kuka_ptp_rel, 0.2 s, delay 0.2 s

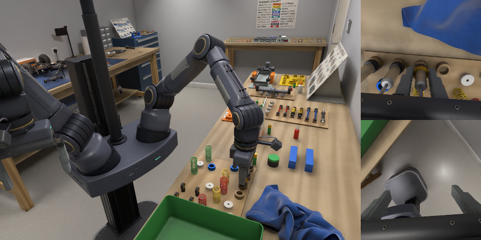R joints -26 -12 -34 100 -26 87 16, 310 -379 254, 0 1 -100, -39 -92 -1, 110. L joints -6 48 10 78 -31 63 47, 553 114 49, 0 0 -100, 29 -96 0, 28. Torso joints 504. Base. Camera 854 -449 589, -64 62 -45, 72 69 -7

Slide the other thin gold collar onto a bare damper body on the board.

L: GRIP(42.5)
